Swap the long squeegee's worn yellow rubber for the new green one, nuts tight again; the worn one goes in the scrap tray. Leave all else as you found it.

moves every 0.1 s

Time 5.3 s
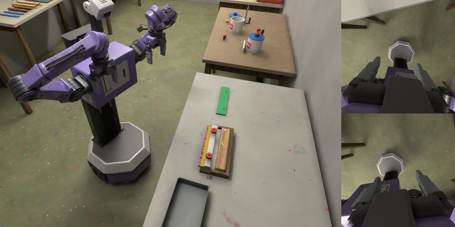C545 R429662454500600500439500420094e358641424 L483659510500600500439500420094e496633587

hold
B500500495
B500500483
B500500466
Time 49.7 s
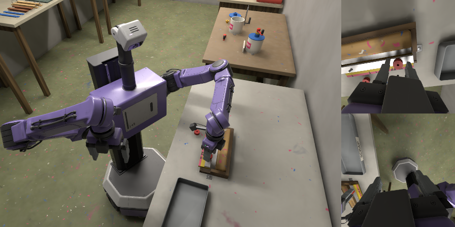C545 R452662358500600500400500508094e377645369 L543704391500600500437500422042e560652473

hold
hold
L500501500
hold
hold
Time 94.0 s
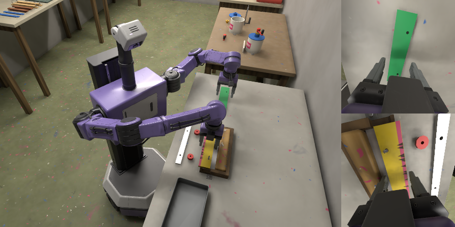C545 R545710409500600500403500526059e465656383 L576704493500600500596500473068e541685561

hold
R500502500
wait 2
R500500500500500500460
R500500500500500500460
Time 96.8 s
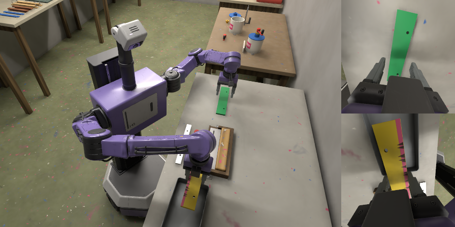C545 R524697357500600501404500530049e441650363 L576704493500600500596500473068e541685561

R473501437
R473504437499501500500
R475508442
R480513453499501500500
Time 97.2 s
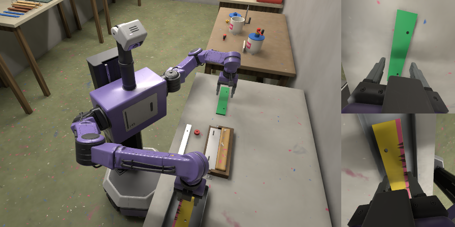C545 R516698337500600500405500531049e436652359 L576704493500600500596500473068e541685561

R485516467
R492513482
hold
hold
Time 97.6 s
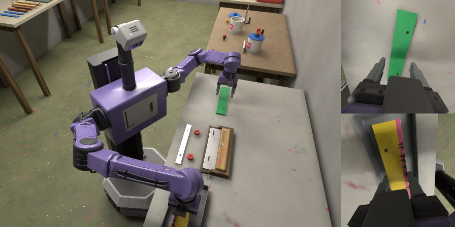C545 R513702328500600500405500531049e434655357 L576704493500600500596500473068e541685561

hold
R500511501
R500522501
R500531500
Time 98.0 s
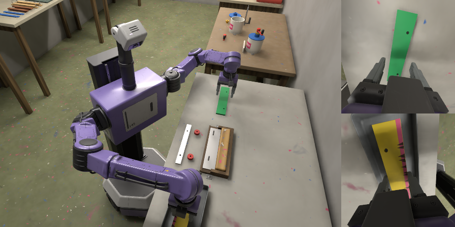C545 R512705328500600500405500532049e434656357 L576704493500600500596500473068e541685561

R500531500
R500525500
R500518501
R500510501
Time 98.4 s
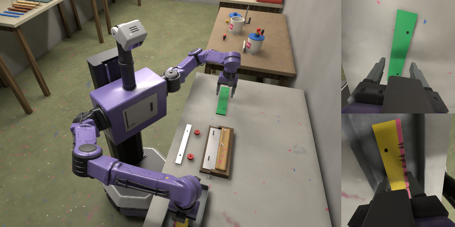C545 R513714328500600500405500532049e433660355 L576704493500600500596500473068e541685561

hold
hold
hold
R500500500500501500515
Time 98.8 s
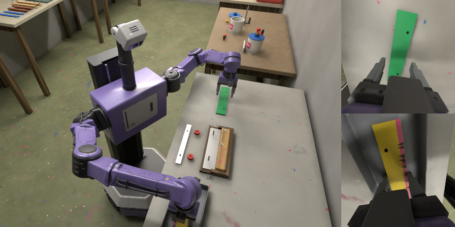C545 R513715328500600500405500531049e433660354 L576704493500600500596500473068e541685561

hold
hold
hold
R500492500 L500506501
R500478500 L500516501
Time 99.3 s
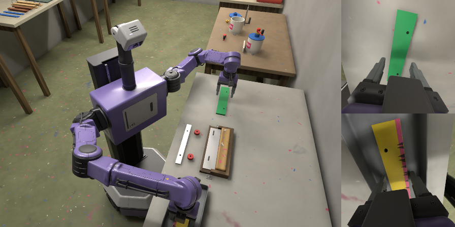C545 R513715328500600500405500532064e433660354 L576705493500600500596500473068e541685561

R499460499 L500524502
R497444498 L500526503
R489438492 L500523503
R477440483 L500518502
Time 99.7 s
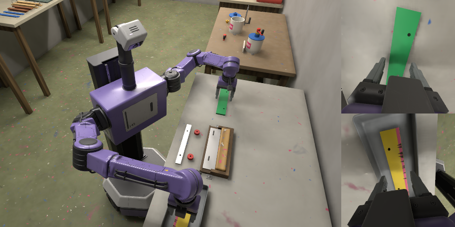C545 R512700327500600500405500532064e434654358 L576712494500600500596500473068e539688562

R469450476 L499513500
R466463473
R472477478
hold
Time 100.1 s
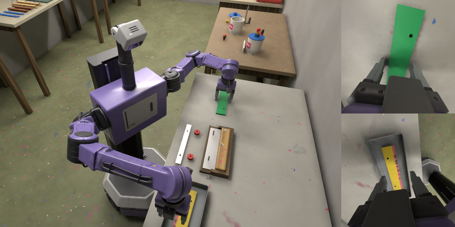C545 R502686319500600500405500532064e430649359 L576716494500600500596500473068e538689563

R493496494
R498499498
hold
hold
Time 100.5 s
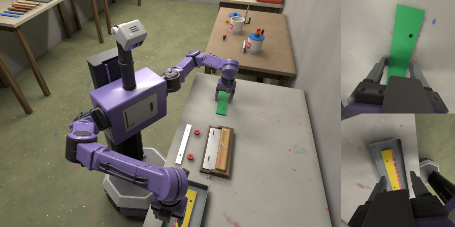C545 R500685318500600500405500532064e430648359 L576716494500600500596500473068e538689563

L500500500500500500460
L500500500500500500460
L500500500500500500460
L500500500500500500490
L500497500500500500490
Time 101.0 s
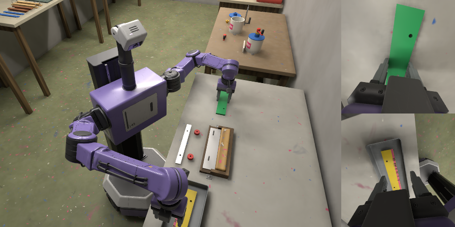C545 R500685318500600500405500532064e430648359 L576716494500600500596500473049e538689563

L500486500500500500490
L500471499
L496457491
L491451479
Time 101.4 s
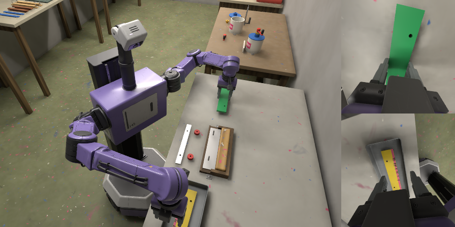C545 R500685318500600500405500532064e430648359 L576709494500600500596500473049e540687562

L484461461
L479476447500500500500
L476490438
L475496435
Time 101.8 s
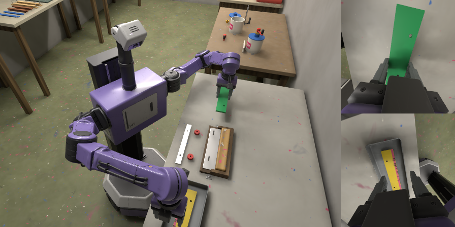C545 R500685318500600500405500532064e430648359 L571699479500600500596500474049e553683551

L474499434
L473500433
L473500433e532489437
L473500433
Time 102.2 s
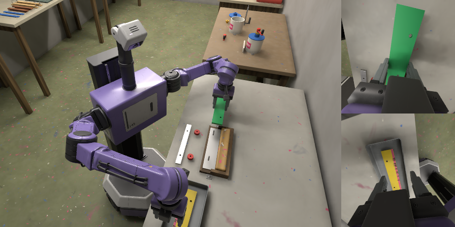C545 R500685318500600500405500532064e430648359 L563699458500600501596500473049e567681532

L474500433
L473500433e516487433
L473500433
L474500432
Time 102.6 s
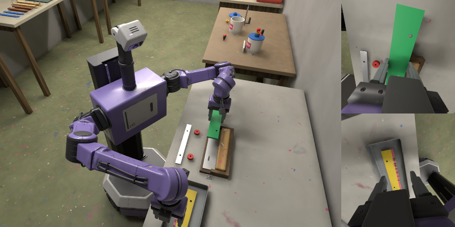C545 R500685318500600500405500532064e430649360 L555699436500600501596500473049e573677511

L474500432
L475502434
L478507444
L483511457
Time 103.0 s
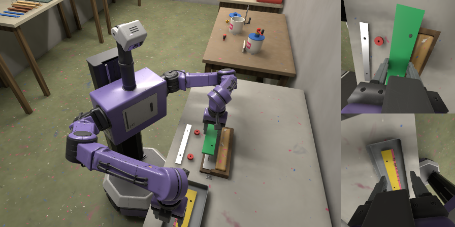C545 R500685318500600500405500532064e430649360 L547699415500600501596500473049e573675489

L490510474
hold
hold
hold
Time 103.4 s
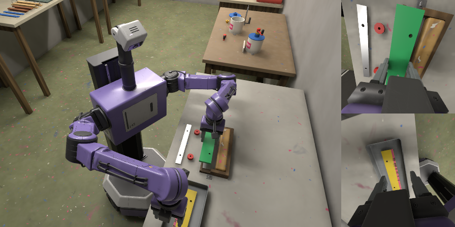C545 R500685318500600500405500532064e430649360 L545702409500600500596500473049e572676483

L500500500
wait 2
L500501500
L500503500500499500500
L500505500
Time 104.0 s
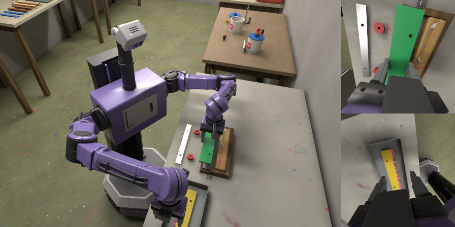C545 R500685318500600500405500532064e430649360 L545702409500600500597500474049e572676483

L500506500
L500507500
L500506500
hold
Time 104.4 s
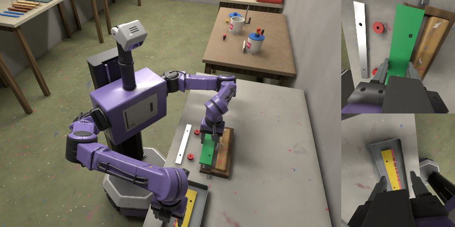C545 R500685318500600500405500532064e430649360 L545705409500600500597500474049e572677483

hold
hold
hold
L500507501
L500515500
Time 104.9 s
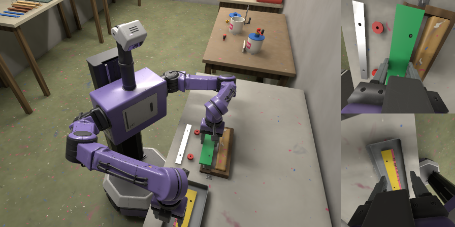C545 R500685318500600500405500532064e430649360 L545706409500600500597500474049e572678483

L500519500e502516501
L500518500
L500511500
hold
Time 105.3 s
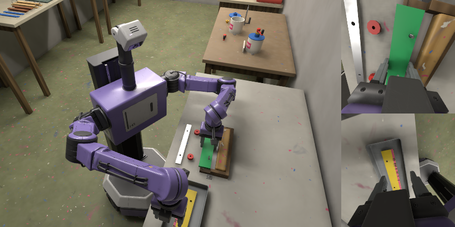C545 R500685318500600500405500532064e430648360 L545711409500600500597500474049e573682483

hold
hold
L500501500500500500510
hold
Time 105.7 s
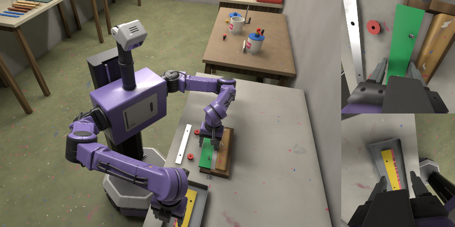C545 R500685318500600500405500532064e430648360 L545711409500600500597500474059e573683483

hold
hold
L500493500
L499482500
L494470502
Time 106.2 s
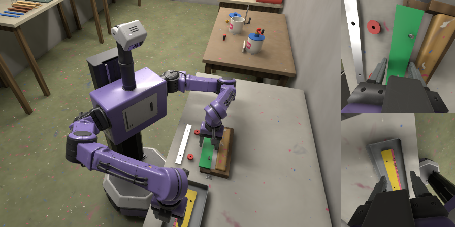C545 R500685318500600500405500532064e430648360 L545710409500600500597500474059e573682483

L483463505
L469467510
L455478514
L446492517
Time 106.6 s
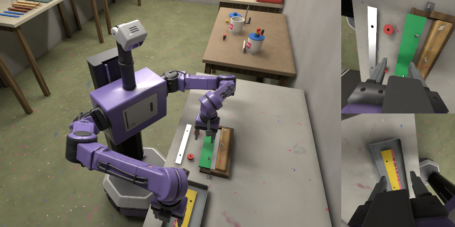C545 R500685318500600500405500532064e430648360 L537700411500600500597500474059e572675481

L443501518e495501484
L449510516
L461517512
L476519508
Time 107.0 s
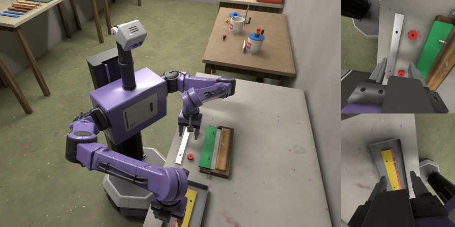C545 R500685318500600500405500532064e430648360 L520701416501600500597499474059e570677476

hold
hold
hold
hold
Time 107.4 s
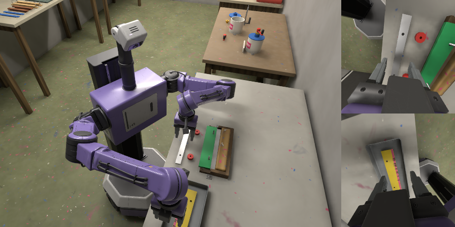C545 R500685318500600500405500532064e430648360 L518705417500600500597500474059e570679475

hold
L500511500500500500483
L500522500
L500528500
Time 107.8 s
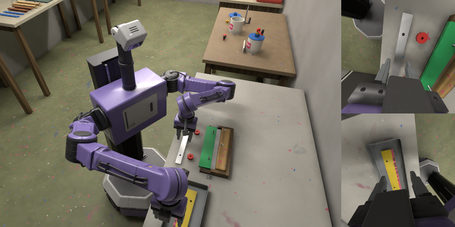C545 R500685318500600500405500532064e430648360 L518708417500600500597500474042e570681475

L500526500
L500520500500501500500
L499516500
hold
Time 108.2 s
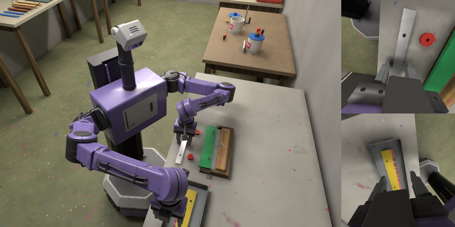C545 R500685318500600500405500532064e430648360 L517715417500600500596500474042e571685476

L500505500
hold
hold
hold
L500500500500500500460
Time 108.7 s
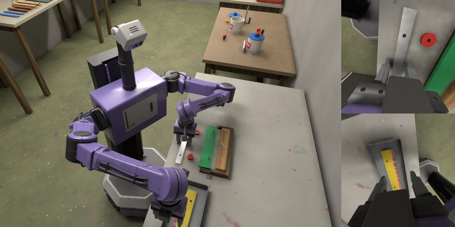C545 R500685318500600500405500532064e430648360 L518716417500600500596500474042e571686476

L500500500500500500460
L500500500500500500460
hold
L500498500
L500486500
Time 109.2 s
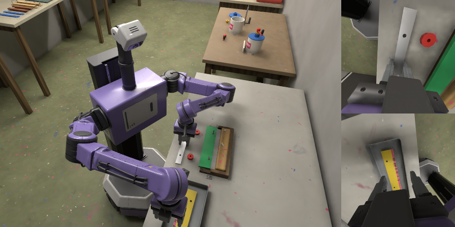C545 R500685318500600500405500532064e430648360 L518716417500600500596500474023e571686476

L501472500
L508457498
L518452495
L535460490
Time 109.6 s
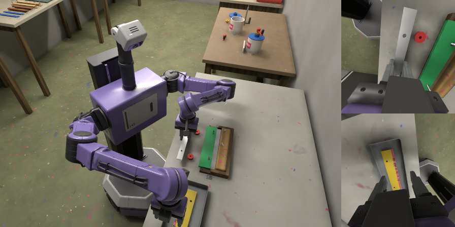C545 R500685318500600500405500532064e430648360 L520705416500600500596500474023e571679476

L550475486
L561489483e504490519
L564498483500499500500
L555505485
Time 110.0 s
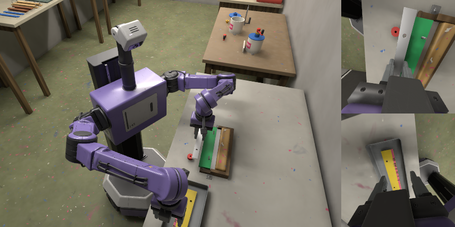C545 R500685318500600500405500532064e430649360 L537699411499600500596501474023e571674482

L542510489
L525510493
hold
hold
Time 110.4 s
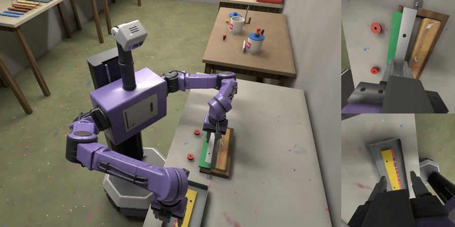C545 R500685318500600500405500532064e430649360 L548702409500600500597500474023e572674484

hold
hold
L500500500500501500500
L500501500
L500503500
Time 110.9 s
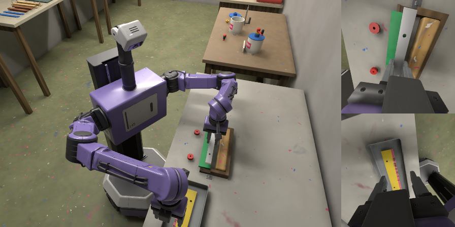C545 R500685318500600500405500532064e430649360 L548702409500600500596500474023e572674484

L500505500
L500507500
L500507500
hold
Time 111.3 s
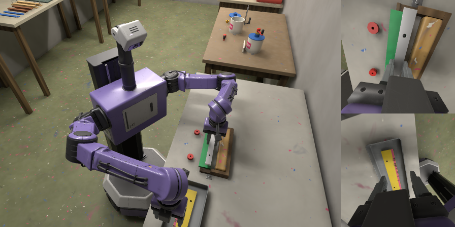C545 R500685318500600500405500532064e430649360 L548704409500600500596500474023e572676484

hold
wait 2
L499505500
L499510500
L500513500
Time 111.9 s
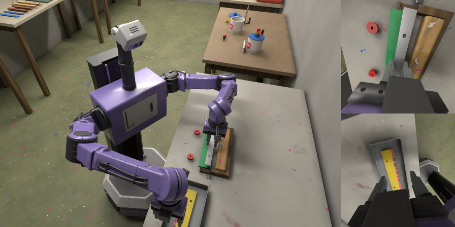C545 R500685318500600500405500532064e430649360 L548706408500600500596500473023e572677484

L500511500
L500507500
hold
hold
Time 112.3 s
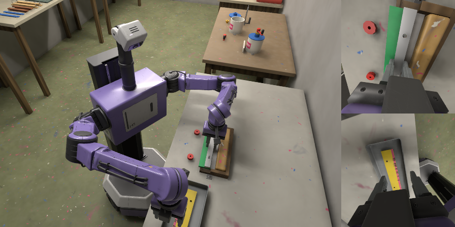C545 R500685318500600500405500532064e430649360 L548709408500600500596500474023e573678485

L500500501
hold
hold
L500500500500500500514
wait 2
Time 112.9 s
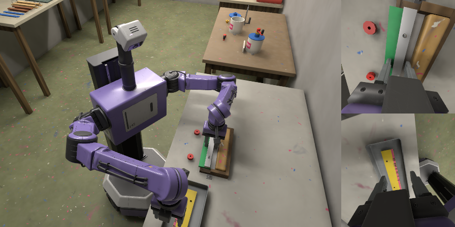C545 R500685318500600500405500532064e430649360 L548709408500600500596500473037e573679485

L500500500
L500494500500496500500
L500484500500488500500
L497474499500474500500
L491470496500459500500
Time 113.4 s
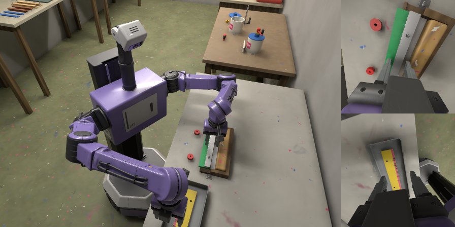C545 R500685318500600500405500532064e430649360 L548704408500600500599500489037e572677484

L482475491500447500500
L473483487500440500500
L468492483500437500500e490501470
L465497482500437500500e489501470
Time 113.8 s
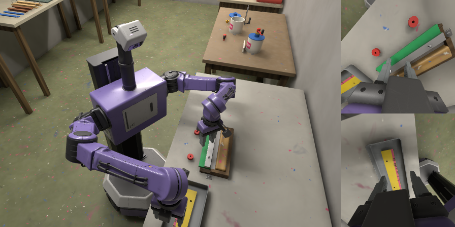C545 R500685318500600500405500532064e430649360 L540699404500600500586500552037e570675477

L464500482500437500500e488499471
L463501482500437500500e486502469
L465507483500436500500e487505472
L469514484500436500500
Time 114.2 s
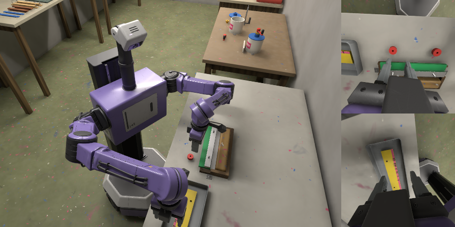C545 R500685318500600500405500532064e430648360 L528700398500600500532500595037e566676467

L477522488500438500500e491518480
L487528493500442500500e497524490
L494525498500454500500
L498517500500472500500
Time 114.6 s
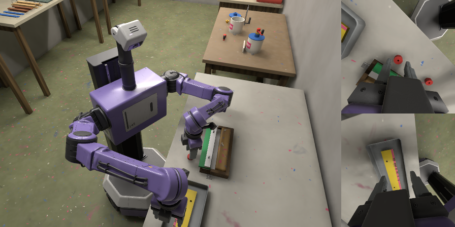C545 R500685318500600500405500532064e430648360 L524708396500600501473500596037e564682462

L499507500499487500500
L500502500
hold
hold
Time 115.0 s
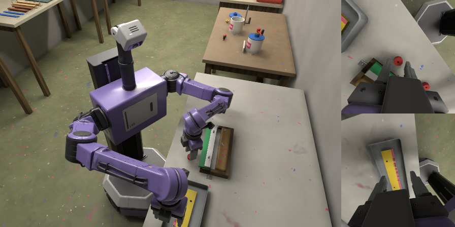C545 R500685318500600500405500532064e430648359 L524709396500600500466500594037e565684462

L500508500500500500503
L500516500
L499520500
L500518501
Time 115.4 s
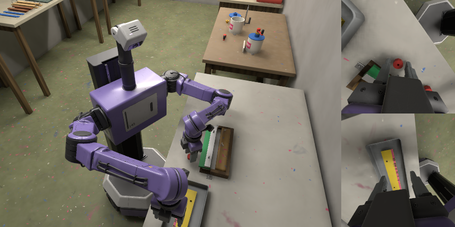C545 R500685318500600500405500532064e430648359 L524713396500600500466500594040e565686463

L500511501
hold
hold
hold
